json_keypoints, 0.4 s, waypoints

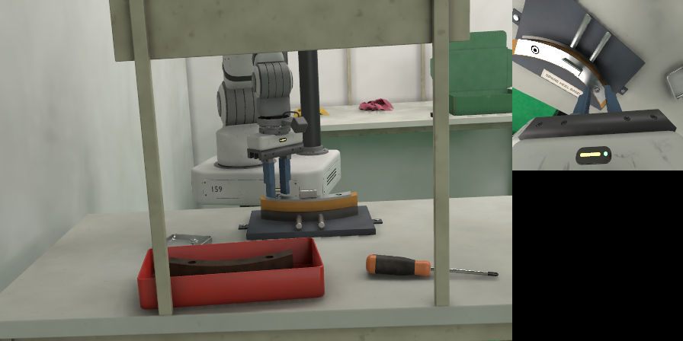R 421 189 925, -1 -1 -100, 81 -58 -1, 26. Camera 1737 568 1255, -93 -30 -21, -29 95 -6
{"arm": {"points": [422.1, 189.9, 1045.4, 402.0, 202.6, 925.5, 439.5, 175.8, 925.2]}}

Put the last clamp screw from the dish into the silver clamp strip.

{"arm": {"points": [457.1, 166.6, 1061.6, 432.1, 169.8, 942.1, 477.4, 161.4, 941.2]}}
